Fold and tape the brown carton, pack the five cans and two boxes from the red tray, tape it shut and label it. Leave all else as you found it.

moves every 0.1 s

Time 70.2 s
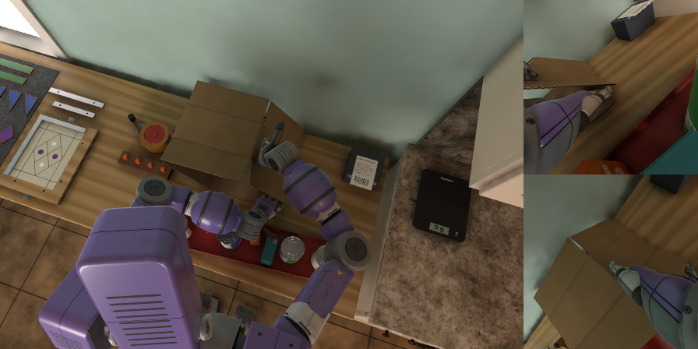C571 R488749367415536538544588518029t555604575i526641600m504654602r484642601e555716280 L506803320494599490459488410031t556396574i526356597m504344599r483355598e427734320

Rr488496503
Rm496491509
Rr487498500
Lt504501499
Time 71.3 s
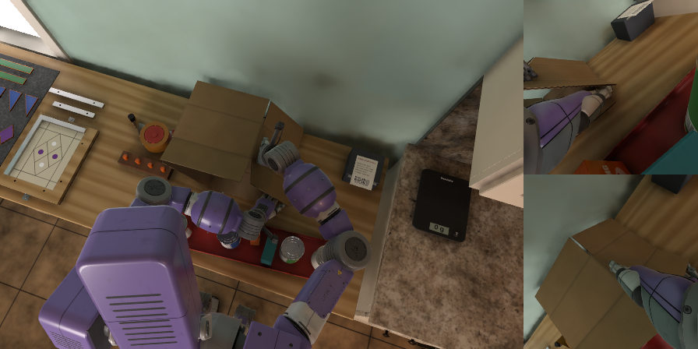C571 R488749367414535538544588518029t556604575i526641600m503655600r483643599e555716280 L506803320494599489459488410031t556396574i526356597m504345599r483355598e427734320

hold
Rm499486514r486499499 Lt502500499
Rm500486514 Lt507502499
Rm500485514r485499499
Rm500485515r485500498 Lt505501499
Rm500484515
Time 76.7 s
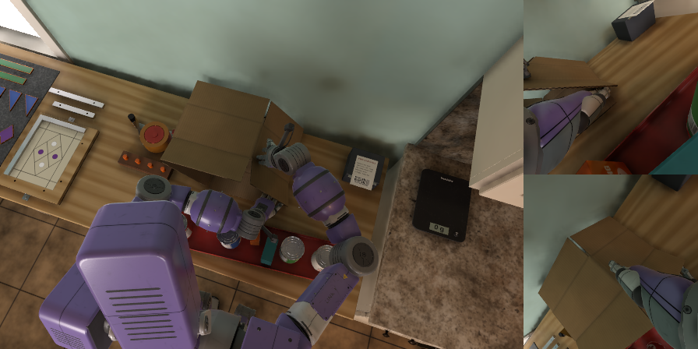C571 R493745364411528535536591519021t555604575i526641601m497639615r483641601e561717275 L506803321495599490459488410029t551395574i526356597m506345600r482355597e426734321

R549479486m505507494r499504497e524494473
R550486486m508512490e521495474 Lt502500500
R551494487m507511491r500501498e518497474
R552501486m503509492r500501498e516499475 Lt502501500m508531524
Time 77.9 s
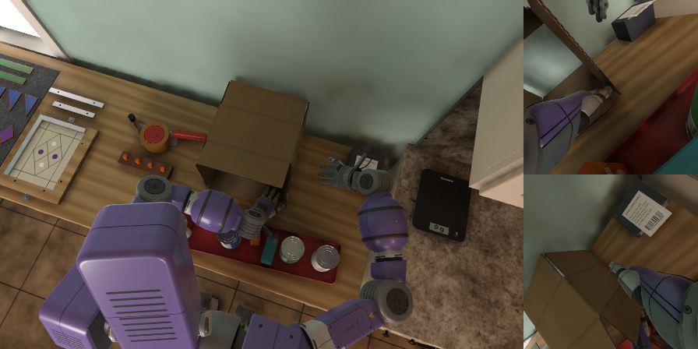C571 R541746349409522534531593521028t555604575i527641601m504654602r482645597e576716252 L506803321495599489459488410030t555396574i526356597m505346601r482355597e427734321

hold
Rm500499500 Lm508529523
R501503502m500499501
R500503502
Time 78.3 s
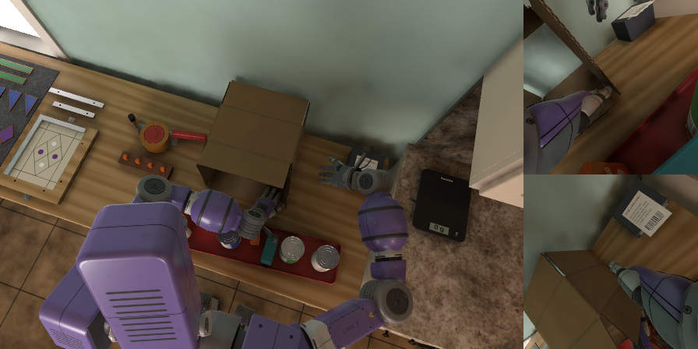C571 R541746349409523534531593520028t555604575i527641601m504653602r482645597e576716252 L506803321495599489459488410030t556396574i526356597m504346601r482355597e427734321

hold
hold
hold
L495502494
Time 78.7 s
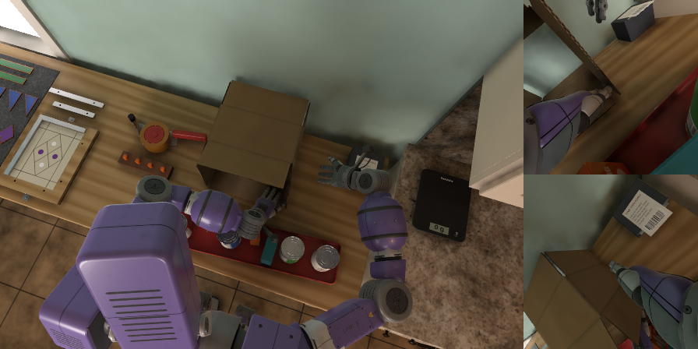C571 R541747349409523534531593520028t555604575i527641601m504653602r482645597e576716252 L506803321494599489458488410030t556396574i526356597m505346601r482355597e427734321

L491490496
L483485501490502505500e485485509
L474484504m503523515e478484510
L471480499494500503500e474485509
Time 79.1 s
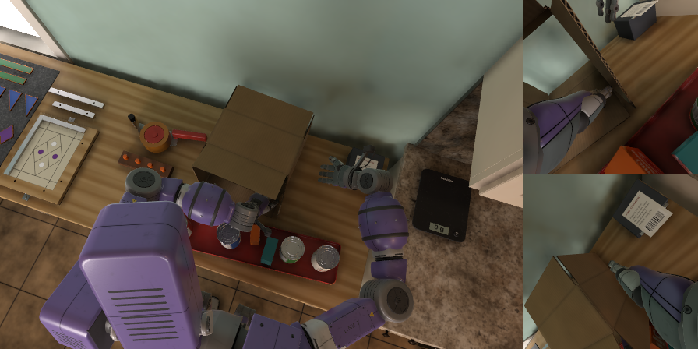C571 R541747350409522534531593520028t555604575i527641601m504653602r482645597e576716252 L499795322491598483458480412015t556396574i526356597m514375624r482355597e421729324

L474475489m496496498e477487506
L476470477m494480487e482488505
L478468469m493478485e486489504
R500503500 L480466470499499500500m494485488e490489504
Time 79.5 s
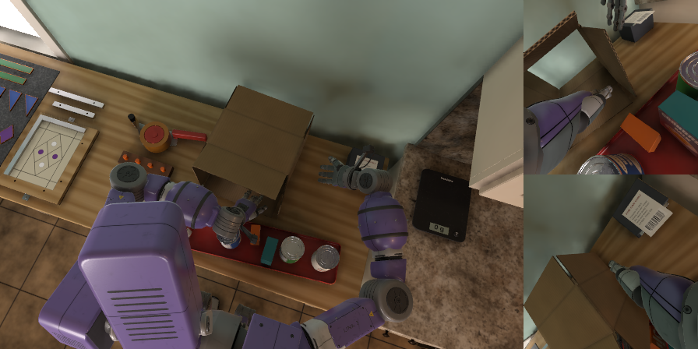C571 R541747350409522534531593520028t555604575i527641601m504653602r482645597e576716252 L489782312491598481458478412025t556396574i526356597m507356611r482355597e412724326

R499502500501500500500 L483462478499498499500m496490491e491486505
R498505500502499500500 L486459490499498498500m498492492e490483505
R498505500504499500500 L491454502500497496500e488478506
R498505500504500500500 L493452511500496495500
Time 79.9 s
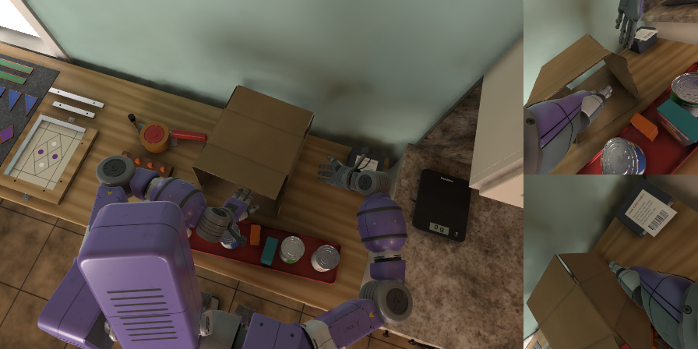C571 R540748350408521534530592524028t555604575i527641601m504653602r482645597e576717251 L484764309496598481460481410029t555396574i526356597m504347603r482355597e408717328

R497506500504500499500 L493451514500495494500
R496505500505500499500 L492449517500494493500
R496506500506500499500 L492451518501494493500m500499499
R496508500506500499500 L490453521501494491500e476476498
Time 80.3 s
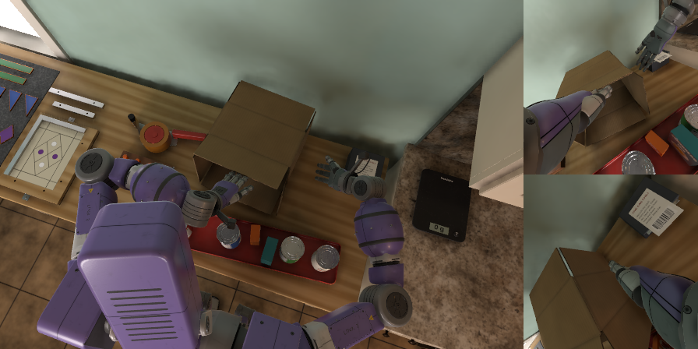C571 R539750350409520536532589531028t555604575i527641601m504653602r482645597e576719249 L481743316508598482466485407029t555396574i526357597m504346602r482355597e400707329

R495508500507499499500 L488455523500493490500m500500499
R494510500509499499500 L483458528500491487500
R493510500510500499500 L479466531500490485500m500500499
R491512500512500498500 L473480536499489481500
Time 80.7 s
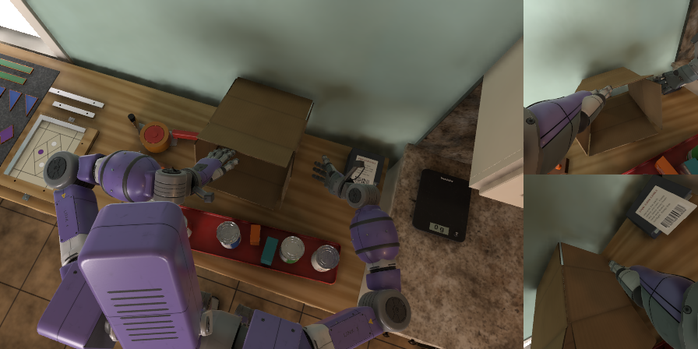C571 R536754350409516538533584544028t555604575i527641601m504653602r482645597e576722246 L474726328530594484476491403028t556396574i526357597m505348603r482355597e385701326

R490514500514500497500 L469496540498487478500m500498498
R490514500514500497500 L469516538498487478500
R492513500513500497500 L471533537496488479500m500498498
R493513502511501497500 L474549537493489482500i493497497m500499500
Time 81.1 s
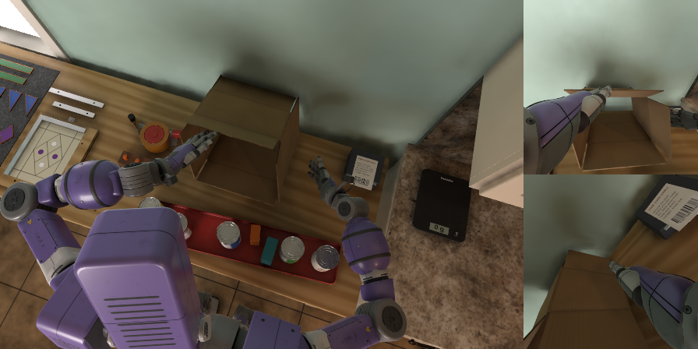C571 R532758348409513540537571560028t555604575i527641601m504653602r482645597e575727241 L463729341561579493489500401029t556396574i543358596m505346601r482355597e361707309

R494514504511501497500 L476560538489490484500i483496498e474510469
R494511504510501497500 L483558533489492483500i486498499e485508479
R494509500511501497500 L484554527491492482500i489498499m504496495
R492509498511501497500 L485554522491493482500i490500500m504495494
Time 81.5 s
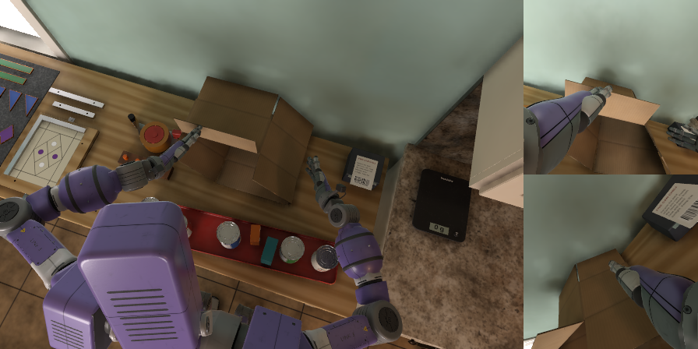C571 R529762349411511543541559570028t555604575i527641601m504653602r482645597e574732238 L456749354580560495499492400032t556396574i535350587m503349605r482355597e352711298

R491512499511501496500 L488558522490494481500m505497495
R492512501513502495500 L496562523486495478500i482506510m503496495
R492513501514502495500 L505551525486495474500i495505506m500496494
R490514499515502495500 L514534523485496472500i502502502m494496494
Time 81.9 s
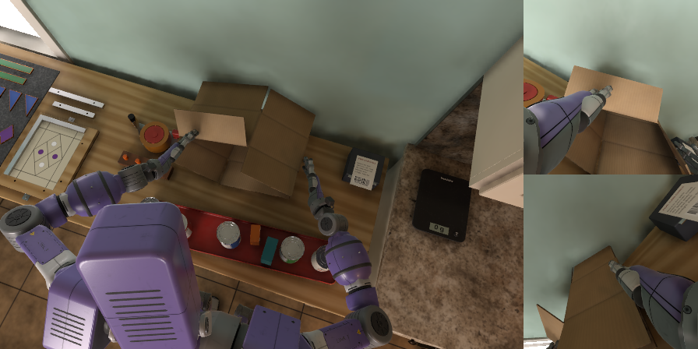C571 R525767349412508547546542578028t555604575i527641601m504653602r482645597e570739235 L453763361590543496503485401029t556396574i522355595m507348605r482355598e353720295

R505496502495500502500 L502500501500501499500i505502503m498496493
Lm497496493
L502502500i502500501m498495492
Lm499495491
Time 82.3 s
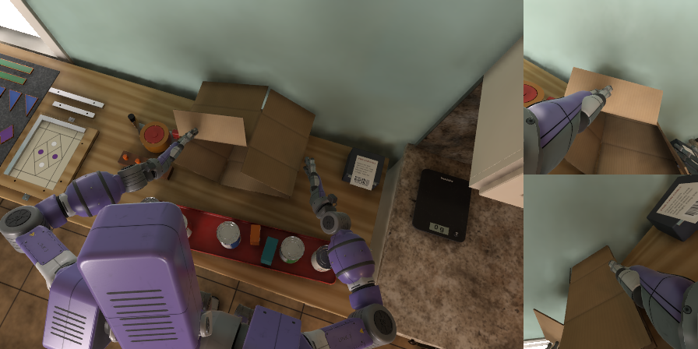C571 R527766349412509546545548575028t555604575i527641601m504654602r482645597e571736236 L453762362590543497504486401028t556396574i526356597m505348605r482355598e353720295

Lm499495490
L503502499m499495490
L502498497m499493489
L501494494m499495493
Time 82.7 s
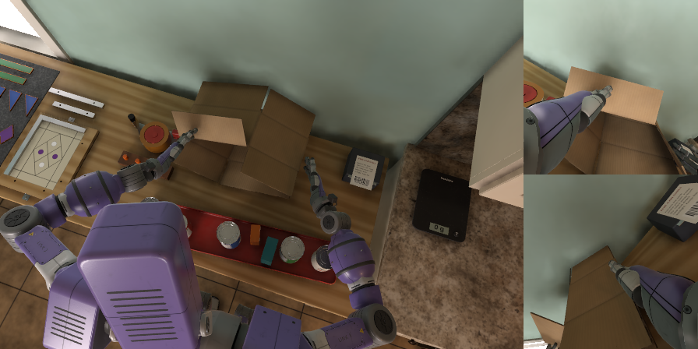C571 R527765349412509546545548575028t555604575i527641601m504654602r482645597e571736236 L453760361590543497503486401030t556396574i527356597m503346597r482355598e352720295

R500500500 L500492493m500496495
L500491493m501498498
L500490492m502498500
L499490490m503499501
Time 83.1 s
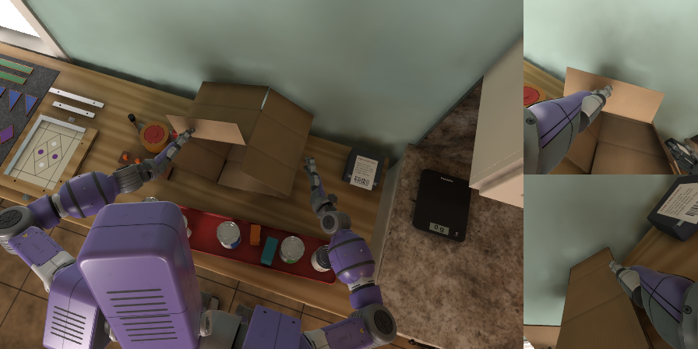C571 R527765349412509546545548575028t555604575i527641601m504654602r482645597e572736236 L452756358590543497503485401031t556396574i527356597m502343596r482355598e350716293

L498490486m504500502
L497491484
L496491484m503500501
L493492484
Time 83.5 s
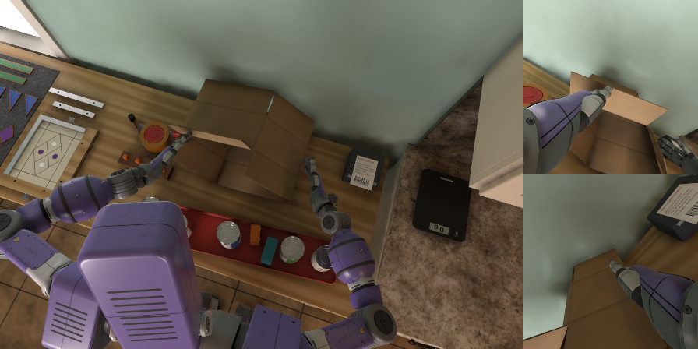C571 R527765349412509546545548575028t555604575i527641601m504654602r482645597e572736236 L450751352590543496503485401031t556396574i527356597m506344598r482355598e347712290

L488494483m501501501
L484497481500500500500m499502503
L482498480m498502503
L484499482
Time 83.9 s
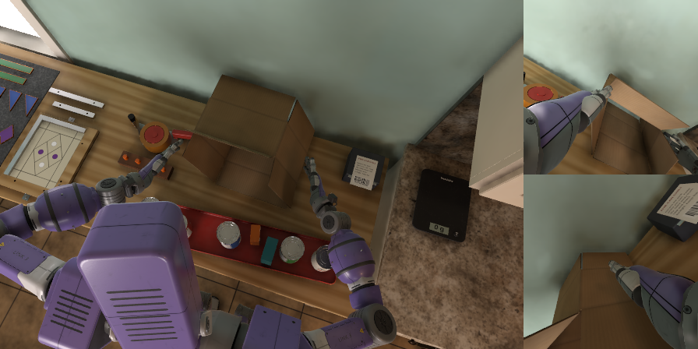C571 R527765349412509546545548575028t555604575i527641601m504654602r482645597e571736236 L443750345590543496503486401030t556396574i527356597m505346601r482355598e343702284

L488499487
L492500491
L493499493500501500500
L492499493
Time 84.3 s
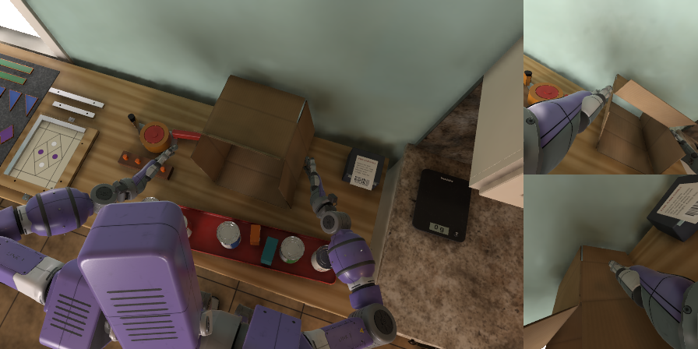C571 R527765349412509546545548575028t555604575i527641601m504654602r482645597e571736236 L439749341590543496502485401029t556396574i527356597m504346601r482355598e341694282

L492499492500500500500
L488500488
L484500484
L488499488
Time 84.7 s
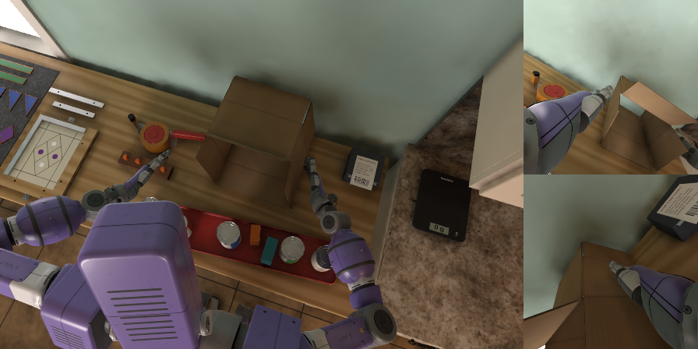C571 R527765349412509546545548575028t555604575i527641601m504654602r482645597e571736236 L434749336590543496503486401029t556396574i527356597m504346601r482355598e339694274

L495500494
hold
hold
hold
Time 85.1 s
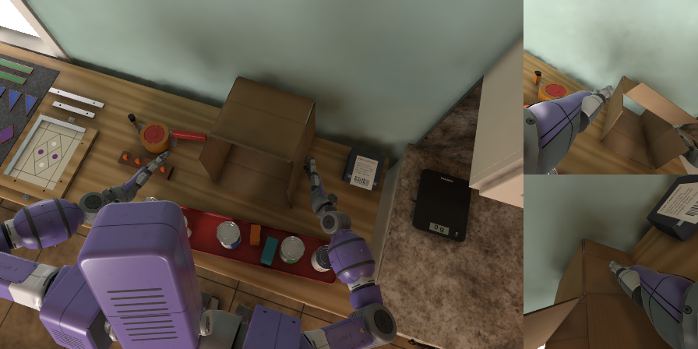C571 R527765349412509546545548575028t555604575i527641601m504654602r482645597e571736236 L434749335590543496502485401029t556396574i527356597m504346601r482355598e338694272

hold
hold
hold
hold
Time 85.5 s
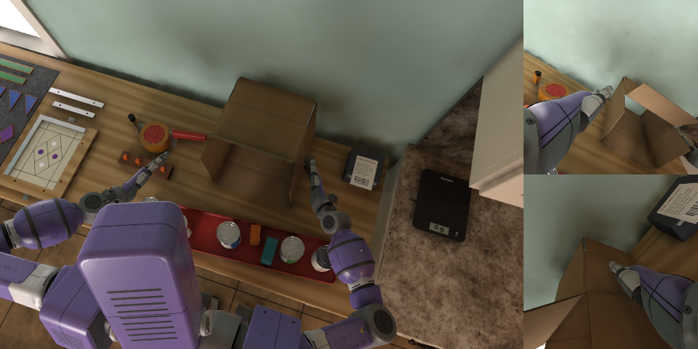C571 R527765349412509546545548575028t555604575i527641601m504654602r482645597e571736236 L434749335590543496502485401029t556396574i527356597m504346601r482355598e338694272

hold
hold
hold
hold
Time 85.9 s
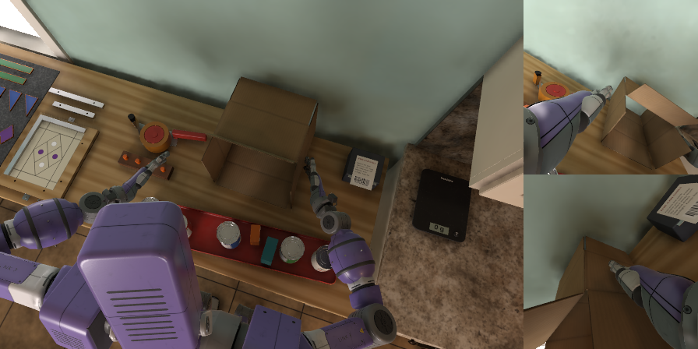C571 R527765349412509546545548575028t555604575i527641601m504654602r482645597e572736236 L434749335590543496502485401029t556396574i527356597m504346601r482355598e338694272

L500500501
L499500504501499500500
L498500509503499502500
L498499515505498503500
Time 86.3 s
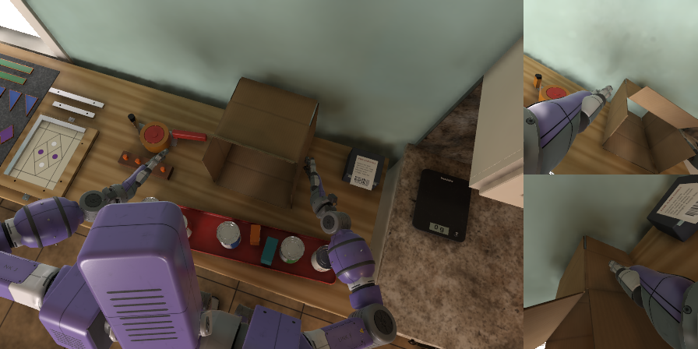C571 R527765349412509546545548575028t555604575i527641601m504654602r482645597e572736236 L433749337589545498504488401029t556396574i527356597m504346601r482355598e338694272

L498500520506497505500
L497499526508496506500e502506511
L495499530509496508500e503508512
L494498534510496510500e504507513
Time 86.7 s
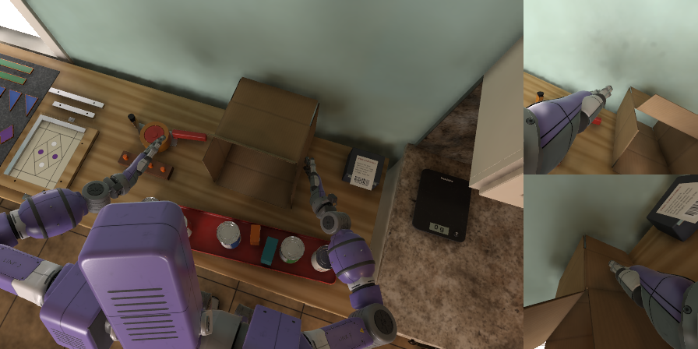C571 R527765349412509546545548575028t555604575i527641601m504654602r482645597e572736236 L431749349584553508509501400029t556396574i527356597m504346601r482355598e339696277

L493499536510495511500e506507516
L493500538509494513500
L492501540508494515500
L492501539507495517500
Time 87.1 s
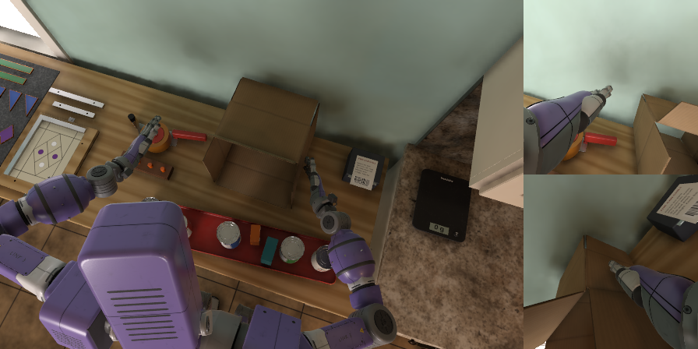C571 R527765349412509546545548575028t555604575i527641601m504654602r482645597e572736236 L428750366571567521515515402029t556396574i527356597m504346601r482355598e342699284

L493502537505496519500
L494502534502498520500
L496503530499500520500
L499503526497502520500
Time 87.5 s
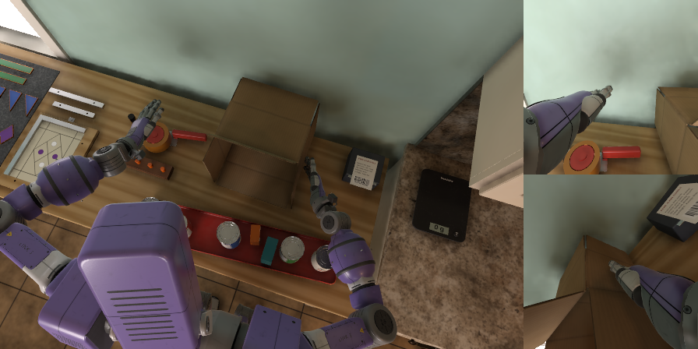C571 R527765349412509546545548575028t555604575i527641601m504654602r482645597e572736236 L425751380550583524512520403029t556396574i527356597m504346601r482355598e347702294

L502503520495505520500
L506502514493509519500e518504523
L511499508491513519500e520504524
L515497503490516517500e521503523
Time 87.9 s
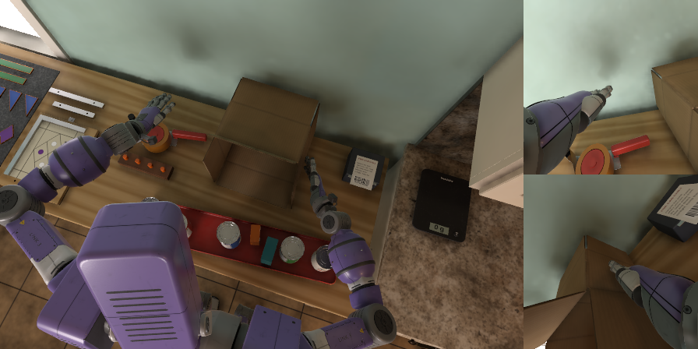C571 R527765349412509546545548575028t555604575i527641601m504654602r482645597e571736236 L427752384528596508493510401029t556396574i527356597m504346601r482355598e355703304

L519493499489520516500e523501524
L522488495490523513500e524500523
L524485491491526511500
L524481488492527509500
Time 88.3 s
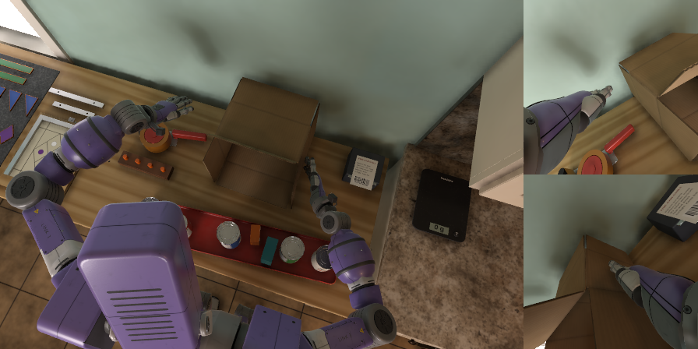C571 R527765349412509546545548575028t555604575i527641601m504654602r482645597e571736236 L436747381509599487460492409029t556396574i527356597m504346601r482355598e365703313

L524479486492528508500
L524477485493529506500
L523476485494529503500e523497515
L520478485496527502500
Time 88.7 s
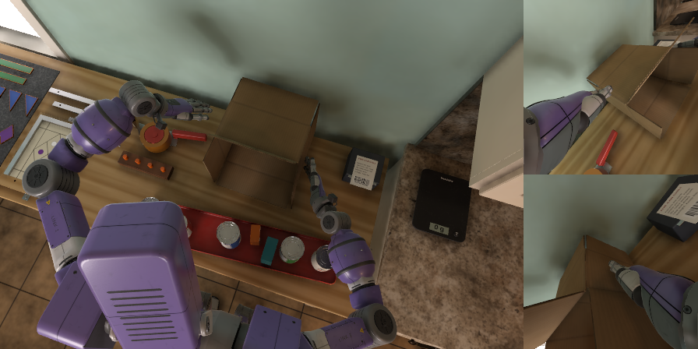C571 R527766349412509546545548575028t555604575i527641601m504654602r482645597e571736236 L445738374495597477428480433029t556396574i527356597m504346601r482355598e374701320

L518479485496525501500
L515480486497522500500
L511484488498518499500
L509487491498515499500
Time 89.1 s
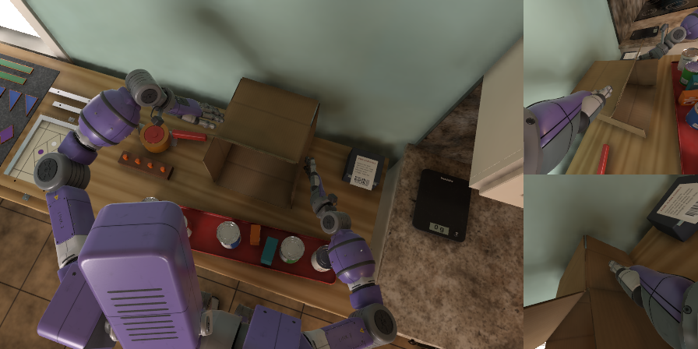C571 R527765349412509546545548575028t555604575i527641601m504654602r482645597e572736236 L450730369488596477411479459029t556396574i527356597m504346601r482355598e381699324

L506490493499511499500
L504494496499506499500
hold
L501500500500501500500
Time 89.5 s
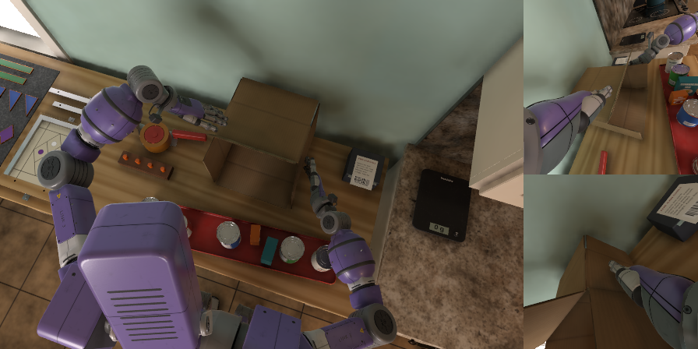C571 R527765349412509546545548575028t555604575i527641601m504654602r482645597e572736236 L452728367487596477408479467029t556396574i527356597m504346601r482355598e384698325

hold
L500500500500500500500
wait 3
L499500500
hold
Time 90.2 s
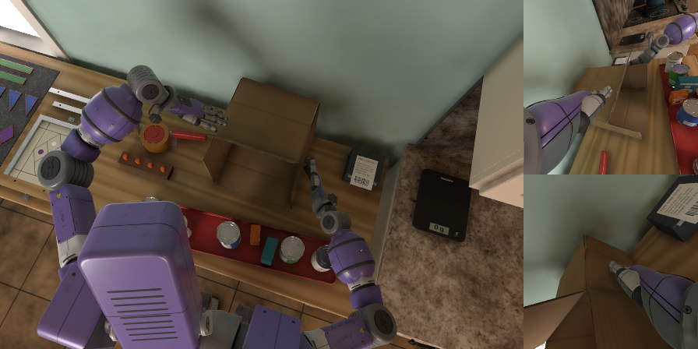C571 R527765349412509546545548575028t555604575i527641601m504654602r482645597e572736236 L452728367486596477408479467029t556396574i527356597m504346601r482355598e384698325

hold
hold
L515505490
L529509481
L531511477
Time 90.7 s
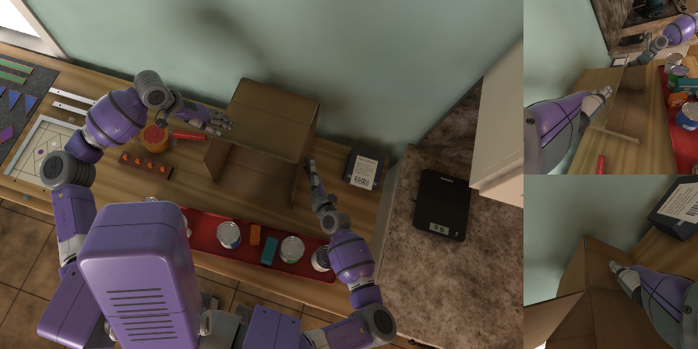C571 R527765349412509546545548575028t555604575i527641601m504654602r482645597e572736236 L457729364486596477408479467029t556396574i527356597m504346601r482355598e385699326

L524511476
L510512476
L498514476
L492515477
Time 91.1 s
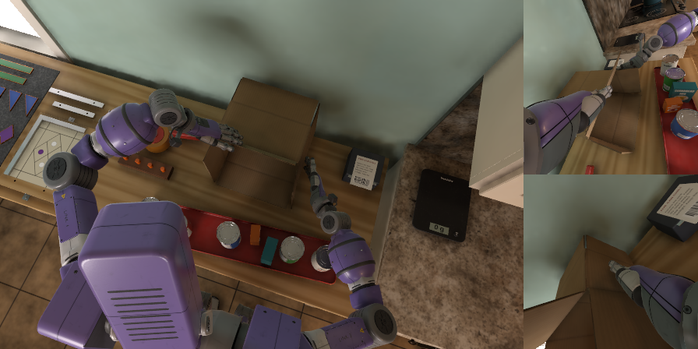C571 R527765349412509546545548575028t555604575i527641601m504654602r482645597e572736236 L463734354486596477408479467030t556396574i526356597m504346601r482355598e383702325

L491517478i500499499e482505491
L493519481e484505491
L494522484e487507492
L495524488i501501501
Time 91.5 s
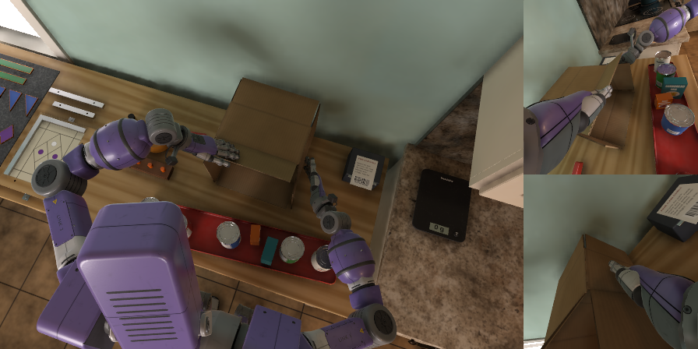C571 R527765349412509546545548575028t555604575i527641601m504654602r482645597e571736236 L460742345487597477408480467031t556396574i527354594m504346601r482355598e376705321

L496526491i501502501m500501501
L498527495i500500499
L499526498i500499498m500504504
L499517500i500499498m499504504
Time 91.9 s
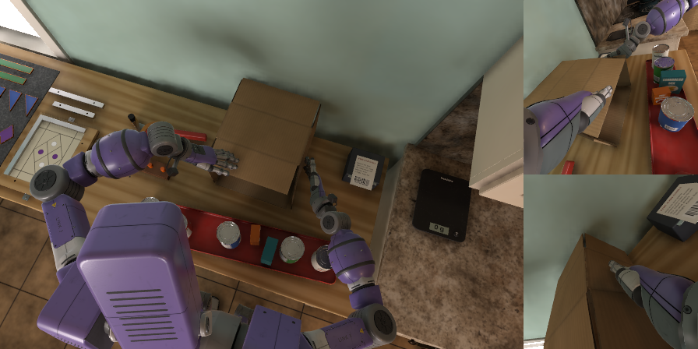C571 R527765349412509546545548575028t555604575i527641601m504654602r482645597e571736236 L459752343488597478408481467029t556396574i527358599m505345600r482354596e374709319

Li500498497m499503504
Lm499503504r500503503
Li500497497r500503504
L500502501m500501502r500504504
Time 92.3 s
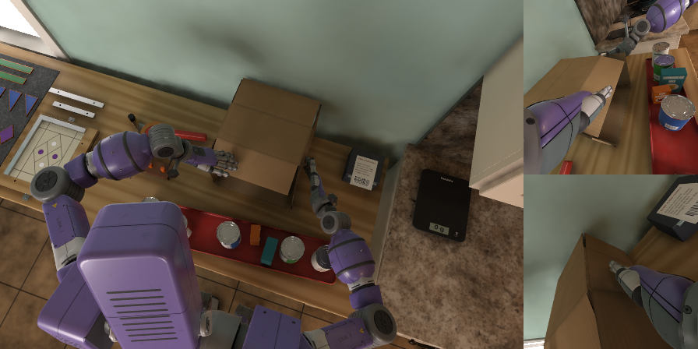C571 R527765349412509546545548575028t555604575i527641601m504654602r482645597e571736236 L459754343488597478408481467028t556396574i527358599m504348603r482353595e374710319

L500500501i500497497m500500501r500504505
L498489501
L496476503i500499498m500504504
L492469508m500500499
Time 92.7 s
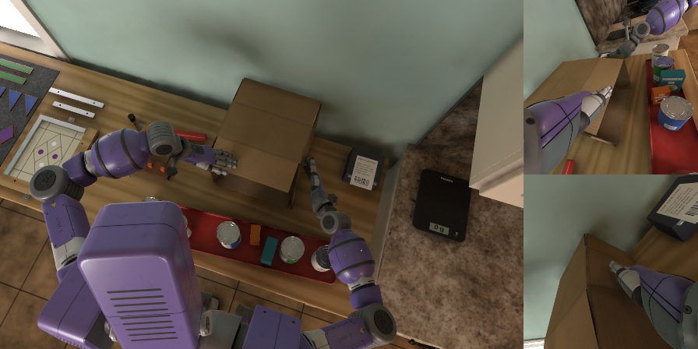C571 R527765349412509546545548575028t555604575i527641601m504654602r482645597e571736236 L458749343487597477408480467028t556396574i527356597m504349605r482357600e374708319

L487467513r500499499
L482468518499499500500i500499498m500496496r500498498
L476470521498498499500i500499498r500498498
L470479521496496497500i500499498e486490492
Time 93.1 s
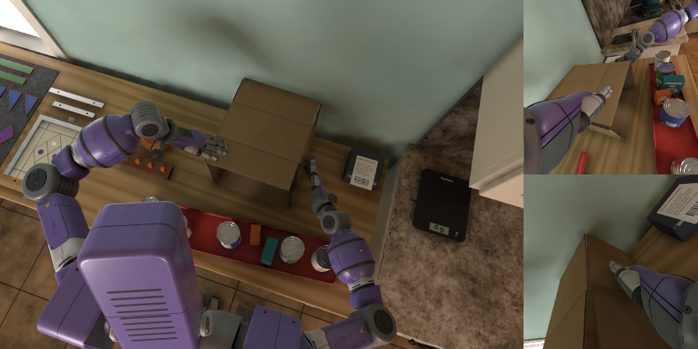C571 R527765349412509546545548575028t555604575i527641601m504654602r482645597e571736236 L451736350488596476408480466028t556396574i526358599m504346602r482355598e372703319

L464487519495493494500
L459493519494490492500
L461497516493490493500r500500499
L474499510495493495500
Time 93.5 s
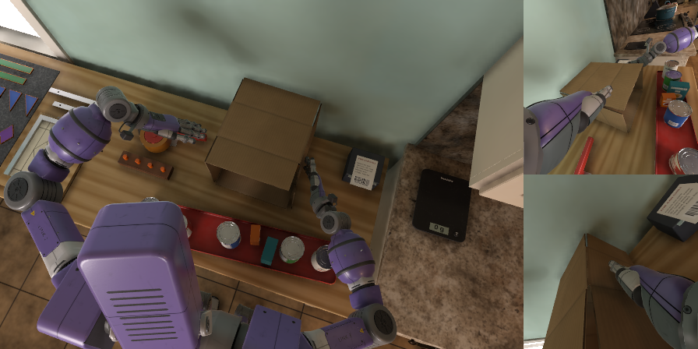C571 R527765349412509546545548575028t555604575i527641601m504654602r482645597e572736236 L435732357501594467411486457028t556396574i526359600m504346602r482355598e364702313

L491500504r500500499
hold
hold
hold
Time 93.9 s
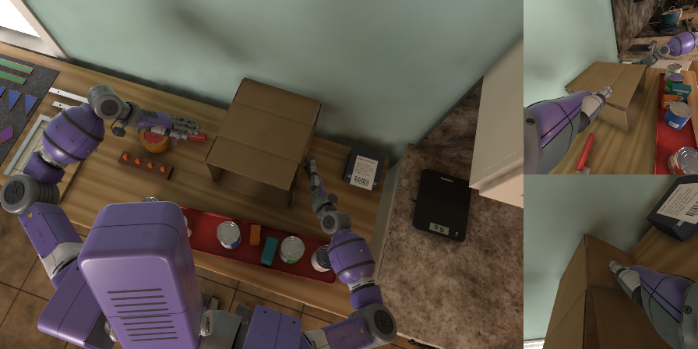C571 R527765349412509546545548575028t555604575i527641601m504654602r482645597e572736236 L433732358503594466412487455028t556396574i526359600m504346602r482355597e363702312

Lr500500501
R503500499 L506500501498494498500
R508500496501501499500 L517500502495484494500
R511501494 L524500503492476491500
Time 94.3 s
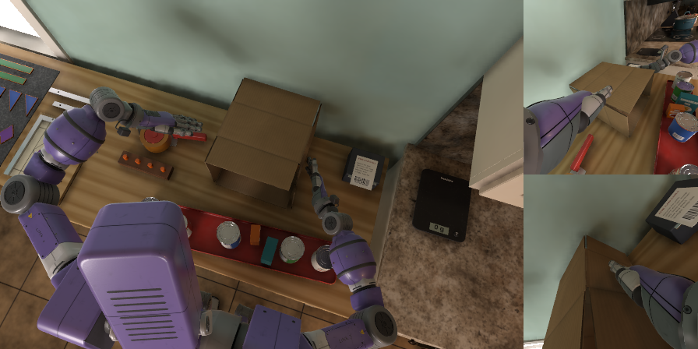C571 R529765348412510547546547575028t555604575i527641601m504654602r482645597e572736235 L438732359513592462419488443028t556396574i526359600m504346602r482355598e362703312

R511501493501502499500 L527499503491474489500
R510500494502502499500 L527499503490474487500
R508500495502502499500 L527499503490475486500e495502495
R507500496501502499500 L526499504490476486500
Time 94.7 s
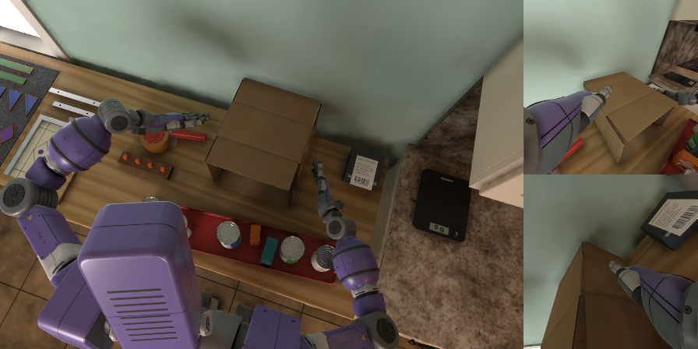C571 R533765346414510550549545575028t555604575i527641601m504654602r482645597e572736231 L451731360544581460443491418028t556396574i526359600m504346602r482355598e361704310

R506500496501502499500 L526498504489476485500
R506501496501502499500 L525499503488478484500
R506501496501502499500 L524498503487479483500
R506501497501502498500 L524498503486479483500
